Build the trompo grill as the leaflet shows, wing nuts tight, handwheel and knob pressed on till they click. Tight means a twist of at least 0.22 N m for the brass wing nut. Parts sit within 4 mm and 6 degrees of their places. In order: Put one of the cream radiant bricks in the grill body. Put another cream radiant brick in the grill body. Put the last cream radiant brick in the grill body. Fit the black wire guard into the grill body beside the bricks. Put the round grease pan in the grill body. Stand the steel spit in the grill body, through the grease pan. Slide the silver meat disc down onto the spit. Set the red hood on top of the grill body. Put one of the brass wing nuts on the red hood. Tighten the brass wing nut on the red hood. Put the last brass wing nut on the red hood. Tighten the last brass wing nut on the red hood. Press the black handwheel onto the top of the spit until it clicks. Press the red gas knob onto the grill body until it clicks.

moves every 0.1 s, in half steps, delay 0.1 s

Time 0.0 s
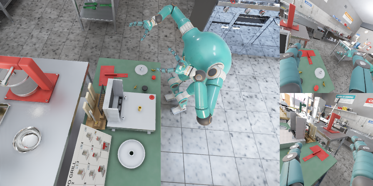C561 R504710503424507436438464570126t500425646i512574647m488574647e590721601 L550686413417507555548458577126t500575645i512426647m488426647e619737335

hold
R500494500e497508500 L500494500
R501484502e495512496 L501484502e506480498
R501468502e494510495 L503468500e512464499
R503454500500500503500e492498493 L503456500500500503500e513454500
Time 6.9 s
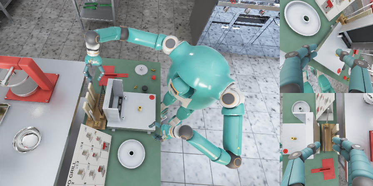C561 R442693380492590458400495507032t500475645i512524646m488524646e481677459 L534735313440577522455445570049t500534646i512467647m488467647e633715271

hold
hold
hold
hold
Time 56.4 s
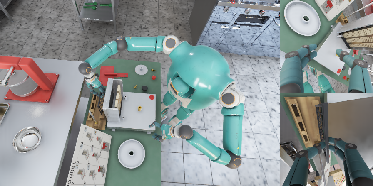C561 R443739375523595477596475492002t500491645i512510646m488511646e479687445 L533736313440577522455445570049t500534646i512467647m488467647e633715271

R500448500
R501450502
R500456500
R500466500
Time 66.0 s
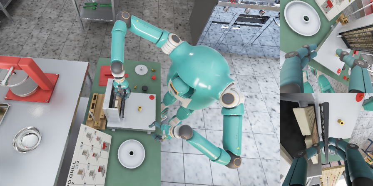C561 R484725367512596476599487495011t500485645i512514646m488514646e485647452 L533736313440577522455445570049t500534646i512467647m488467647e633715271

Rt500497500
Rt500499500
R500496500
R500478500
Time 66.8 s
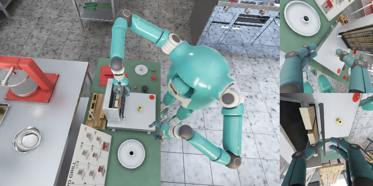C561 R484716367512596476599487495017t500482645i512517646m488517646e486645454 L533735313440577522455445570049t500534646i512467647m488467647e633715271

hold
R500500500
hold
hold
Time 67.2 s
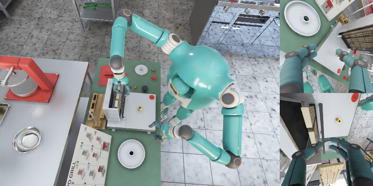C561 R484715367512596476599486495017t500482645i512517646m488517646e486645454 L533736313440577522455445570049t500534646i512467647m488467647e633715271

hold
hold
hold
hold
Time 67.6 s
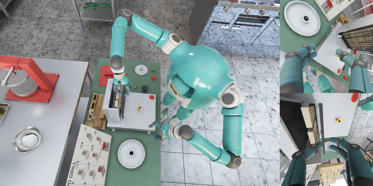C561 R484715367512596476599486495017t500482645i512517646m488517646e486645454 L533736313440577522455445570049t500534646i512467647m488467647e633715271

hold
R497496500503516498500t500501500
R495490496509532495500t500505500i500496500m500496500
R492488496511542494500e504480479
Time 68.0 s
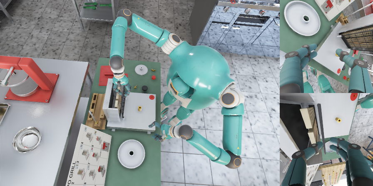C561 R483714367511597477597485483016t500483645i512516646m488516646e486644453 L533735313440577522455445570049t500534646i512467647m488467647e633715271

R492488496514546495500
R494490495514550495500t500503499i500499500
R494494495514552495500t500510496i500493498m500493498
R494494495512552496500t500503499i500499500m500499500
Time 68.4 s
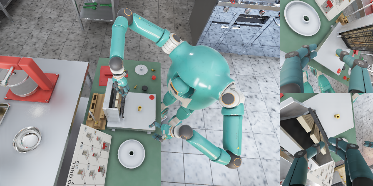C561 R482712366508598483584484448006t500489644i512513646m488512646e487640448 L533736313440577522455445570049t500534646i512467647m488467647e633715271

R494496495512550496500t500507497i500495498m500495498
R494496492510550497500t500494502i500502501m500502501e506480475
R491496489510552497500
R489496486512552499500
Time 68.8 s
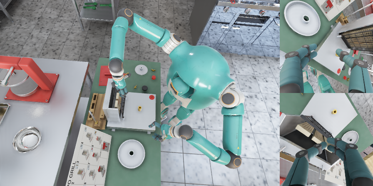C561 R480711364505599489557488419004t500490644i512511646m488510646e488637443 L533735313439577522455445570049t500534646i512467647m488467647e633715271

R489500483512550499500
R487500477510550500500
R482502471508552501500
R480506465510550503500e506492442
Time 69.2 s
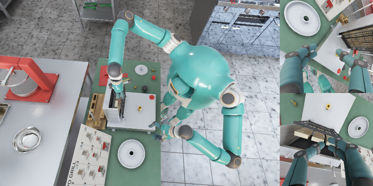C561 R477711359502600495522495403007t500487645i512512646m488511646e489635434 L533736313440577522455445570049t500534646i512467647m488467647e633715271

R478510461510546503500e508494438
R479510463507538502500e507500450
R482512473504528502500e502506463
R489504486501516502500
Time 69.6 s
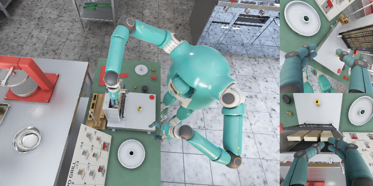C561 R473713352500600500493500400007t500487645i512512646m488511646e490635422 L533736313440577522455444570049t500534646i512467647m488467647e633715271

hold
hold
hold
R500514500
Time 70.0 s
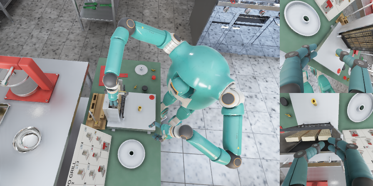C561 R472713351500600500491500400007t500487645i512512646m488511646e490635421 L533735313440577522455445570049t500534646i512467647m488467647e633715271

R500524500
R500526500
R500524500
R501524502
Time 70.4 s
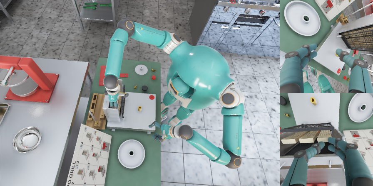C561 R472719351500600500491500400007t500487645i512512646m488511646e489638421 L533736313440577522455445570049t500534646i512467647m488467647e633715271

R501522502
R501512504
R500500507t500495501i500506501m500507501
R499490506t500487501i500513501m500512501
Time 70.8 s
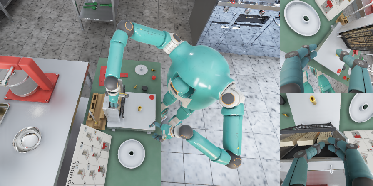C561 R473721352500600500491500400008t500487645i512512646m488512646e488639421 L533736313440577522455445570049t500534646i512467647m488467647e633715271

R500480503t500486500i500514500
R500464500t500492500i500508500m500507500e509482505
R500454500t500498500i500505500m500504500e511478504
R500454500i500501500e511480504
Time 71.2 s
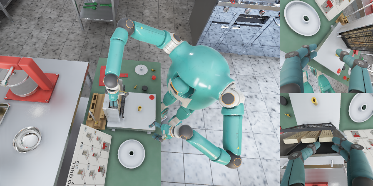C561 R473714353500600499491499400031t500475645i512524647m488523647e490635423 L533735313439577522455445570049t500534646i512467647m488467647e633715271

R500464500t500501500i500499500
R500472497i500499500
R500496500
hold
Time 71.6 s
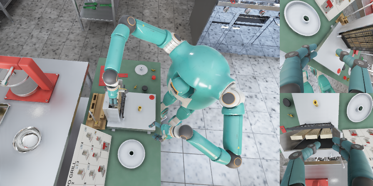C561 R473709353500600500491500400031t500476646i512523646m488523647e491634423 L533736313440577522455445570049t500534646i512467647m488467647e633715271

Rm500499500
hold
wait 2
Re495508506
Re484526512
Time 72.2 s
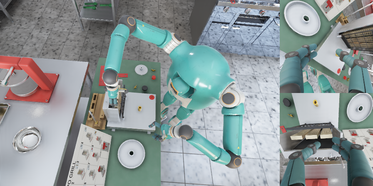C561 R473709353500600500491500400030t500476646i512523646m488523647e490634423 L533736313440577522455445570049t500534646i512467647m488467647e633715271

Re477540513
Re477542510
Re479544509
R500498500e479548509
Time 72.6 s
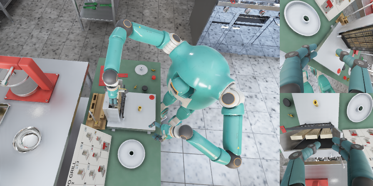C561 R473709353500600500491500400030t500476646i512523646m488523647e486643426 L533736313440577522455445570049t500534646i512467647m488467647e633715271

Re482544506
Re484546505
R497498500498498501500e485546504
Re487548500
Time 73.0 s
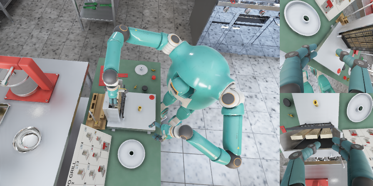C561 R473708353500600500491500400030t500476646i512523646m488523647e482653427 L533735313439577522455445570049t500534646i512467647m488467647e633715271

Re488550494
Re490550493
Re491552492
Re494552489
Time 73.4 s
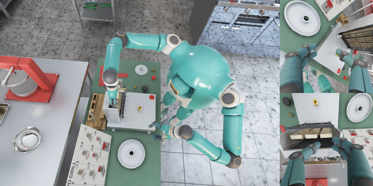C561 R473709353500600500491500400030t500476646i512523646m488523647e480664426 L533736313440577522455445570049t500534646i512467647m488467647e633715271

R500500500e496552485
Re498552484
R498500501e499548483
Re500528490
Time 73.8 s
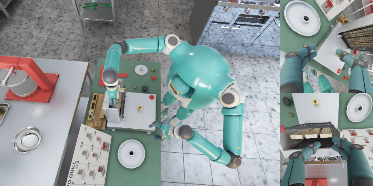C561 R473709353501600500491500400030t500476646i512523646m488523647e479675423 L533736313440577522455445570049t500534646i512467647m488467647e633715271

R500500500
hold
hold
hold
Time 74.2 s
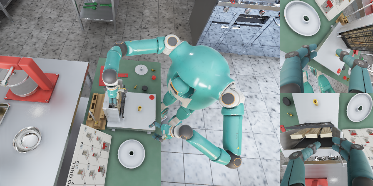C561 R473709353500600500491500400030t500476646i512523646m488523647e479676422 L533735313440577522455445570049t500534646i512467647m488467647e633715271

R509500495494518502500e500494510 L487520490492502499500t500505500i500494500m500494500
R518498494490536503500e498496517 L470542478482502496500t500506500
R525496493485550504500 L456558469475504494500
R530498492482558503500 L448570465470504493500
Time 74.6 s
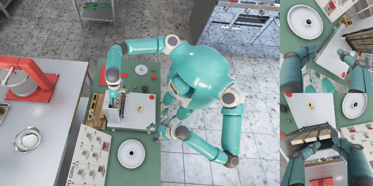C561 R476708351497600493469493405030t500476646i512523646m488523647e479676425 L528744308442580514455454576059t500539646i512463647m488463647e628716272

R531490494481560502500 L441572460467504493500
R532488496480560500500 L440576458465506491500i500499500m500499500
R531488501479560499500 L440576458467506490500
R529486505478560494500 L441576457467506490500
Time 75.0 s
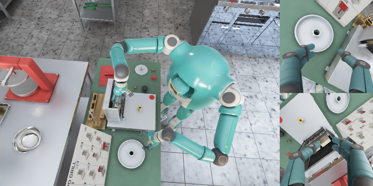C561 R483706350491598481431480430030t500476646i512523646m488523647e478678429 L515760299448585496456477587061t500540646i512462647m488462647e615719275

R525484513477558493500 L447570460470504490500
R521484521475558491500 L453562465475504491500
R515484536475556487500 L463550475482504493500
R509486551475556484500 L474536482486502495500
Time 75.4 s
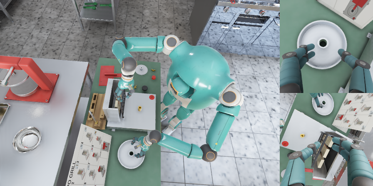C561 R487702355487594468408476470030t500476646i512523646m488523647e478679439 L505774290454587482458496591061t500540646i512461647m488461647e603720280

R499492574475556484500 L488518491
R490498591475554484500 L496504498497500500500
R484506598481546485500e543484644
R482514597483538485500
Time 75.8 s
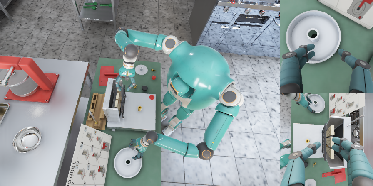C561 R485701373483589458402486512030t500476646i512523646m488523647e483678465 L503776289455587479458500591061t500540646i512461647m488461647e601720282

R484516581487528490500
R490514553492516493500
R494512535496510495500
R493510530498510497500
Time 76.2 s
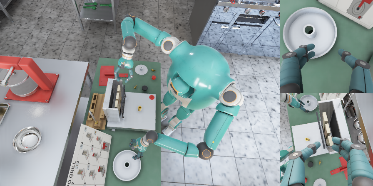C561 R482704386481587454404493527030t500476646i512523646m488523647e495671486 L503776289455587479458500591061t500540646i512461647m488461647e601720282

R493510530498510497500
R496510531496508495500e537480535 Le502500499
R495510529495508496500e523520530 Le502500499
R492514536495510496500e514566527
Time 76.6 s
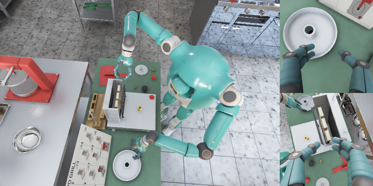C561 R481706393480586453406497534030t500476646i512523646m488523647e502668493 L503776289455587479458500591061t500540646i512461647m488461647e601720282

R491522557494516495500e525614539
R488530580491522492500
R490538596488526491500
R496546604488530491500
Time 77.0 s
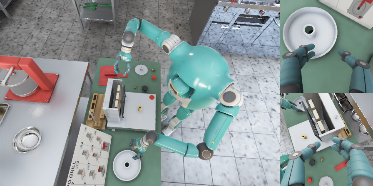C561 R479712408478583449412505547030t500476645i512523646m488523647e512695502 L503776289455587479458500591061t500540646i512461647m488461647e601720281

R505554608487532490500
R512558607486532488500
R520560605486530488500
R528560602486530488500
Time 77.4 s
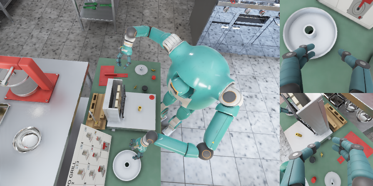C561 R481724432472580447426518565030t500476645i512523646m488523647e540717510 L503776289455587479458500591061t500540646i512461647m488461647e601720281

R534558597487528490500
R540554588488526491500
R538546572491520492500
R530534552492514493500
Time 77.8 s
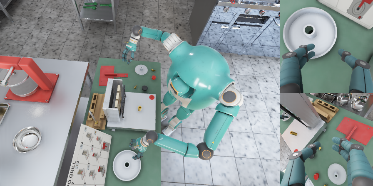C561 R489736452467577445442529576030t500476646i512523646m488523647e568726509 L503776289455587479458500591061t500540646i512461647m488461647e601720281

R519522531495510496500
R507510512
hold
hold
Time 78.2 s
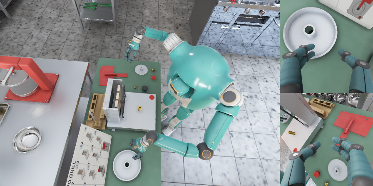C561 R491739456466576445445532577030t500476645i512523646m488523647e575727507 L503776289455587479458500591061t500540646i512461647m488461647e601720281

hold
hold
L495500476
L489500450
L487500434
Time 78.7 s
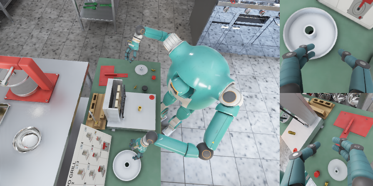C561 R491739456466576445445532577030t500476645i512523646m488523647e575727507 L502776286455587479458500591061t500540646i512461647m488461647e601719281

L483500432
L486498443
L490498457
L496500478
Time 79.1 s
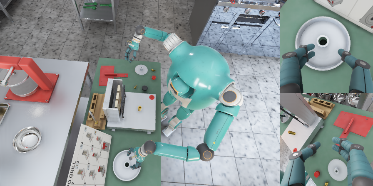C561 R491739456466576445445532577030t500476645i512523646m488523647e575727507 L500776273455587479458500591061t500540646i512461647m488461647e600716280

L500500493
hold
L500500500
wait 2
L490514497t500499500i500501500m500501500
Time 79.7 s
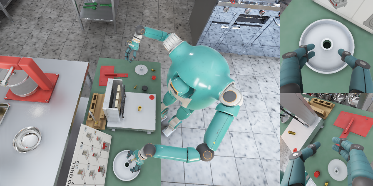C561 R491739456466576445445532577030t500476646i512523646m488523647e575727507 L499776271455587479458500591061t500540646i512461647m488461647e600716279

L482526493t500488498i500509499m500509499
L482530493t500497500i500503500m500503500
L485526494t500489498i500509499m500509499
L486524495t500502501i500500501m500500501
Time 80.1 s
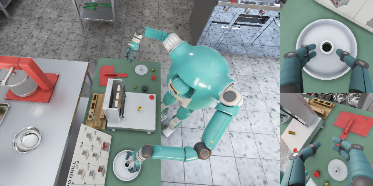C561 R491739456466576445445532577030t500476646i512523646m488523647e575727507 L496781270455587479458500591050t500534645i512466646m488466646e595718283

L489520496i500499500m500499500
L493514498t500504501i500498500m500498500
hold
Lm500499500
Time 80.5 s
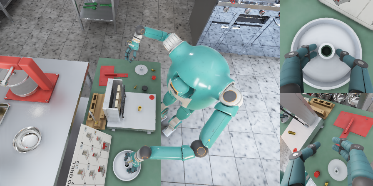C561 R491739456466576445445532577030t500476645i512523646m488523647e575727507 L494785269455587479458500591051t500535646i512466647m488467646e593718285

Lt500496500i500504500m500504500
Lt500495500i500505500
Lt500495500
Lt500495500i500505500m500505500
Lt500495500i500505500
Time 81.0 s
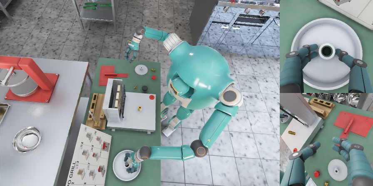C561 R491739456466576445445532577030t500476645i512523646m488523647e575727507 L494785269455587479458500591043t500530646i512471646m488469646e593718285

Lt500495500i500505500m500505500
Lt500500499i500505500m500504500
Li500505500m500504500
Li500505500m500504500
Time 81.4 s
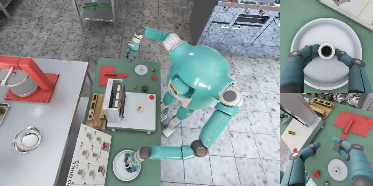C561 R491739456466576445445532577030t500476645i512523646m488523647e575727507 L494785269455587479458500591037t500528646i512476647m488473646e593718285

Li500499500m500504500
Lt500501500m500504500
Lm500504501
Lm500504501
Lm500505500
Lm500506500
